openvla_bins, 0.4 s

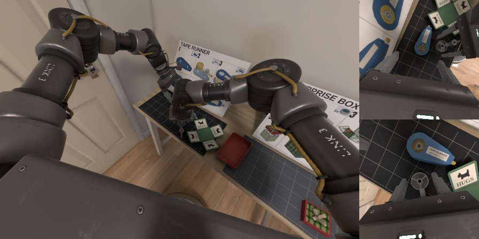R 8 4 695, -1 22 98, 100 -1 1, 64. L -18 -136 698, 42 70 57, -46 71 -54, 100. Camera 583, 0 -60 -80

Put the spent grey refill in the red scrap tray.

128 128 128 128 128 128 86 128 128 128 128 128 128 232
